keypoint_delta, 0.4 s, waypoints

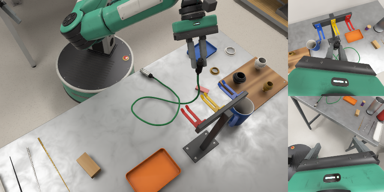R -474 573 635, 66 64 -40, -27 -29 -92, 110. L 167 494 415, 20 72 -67, -98 12 -17, 17. Camera 794, 2 85 52, 100 -3 0

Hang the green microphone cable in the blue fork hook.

R500500500 L558499501510492496475501494
